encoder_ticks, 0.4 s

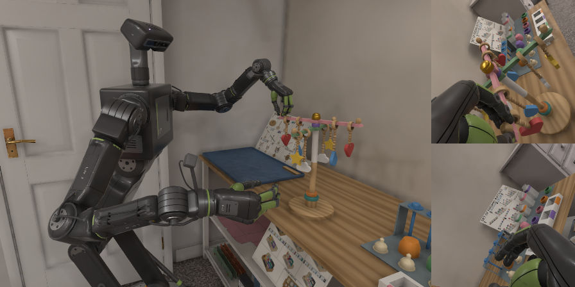R joints -16 39 31 115 93 -34 51, 461 -373 1100, 57 82 0, 82 -57 -8, 30, tips 15 24 125, 24 69 126, 6 69 125, -10 40 66, -22 39 59. L joints 78 44 -44 94 77 -87 0, 550 210 1187, 10 1 -99, -76 64 -7, 8, tips 15 -35 124, 24 -58 125, 6 -60 124, -10 -43 56, -22 -42 51. Torso joints 475. Base. Camera 421 -1015 1383, -12 96 -27, 99 12 0
1861,2490,2402,3354,3104,1657,2624,30,15,24,125,24,69,126,6,69,125,-10,40,66,-22,39,59,2938,2554,1548,3114,2921,1059,2048,8,15,-35,124,24,-58,125,6,-60,124,-10,-43,56,-22,-42,51,475,0,0,2048

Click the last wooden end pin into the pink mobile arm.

1860,2489,2403,3354,3105,1656,2623,30,15,25,125,24,70,125,6,69,125,-10,40,65,-22,39,60,2988,2504,1522,3052,2908,1015,2038,0,14,-49,118,23,-54,123,6,-49,119,-10,-43,56,-22,-42,51,475,0,0,2048
